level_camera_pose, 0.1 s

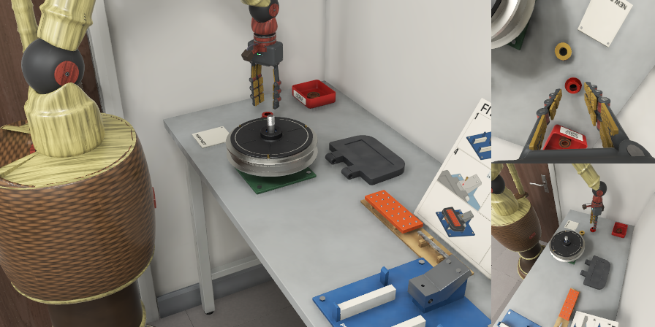R 22 799 1638, 0 100 0, -80 0 60, 51. Base. Camera 874, -3 53 85, 100 5 0
R506700659500600500420500560051 B500500500

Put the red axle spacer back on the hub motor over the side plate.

R506701660500600500420500560051
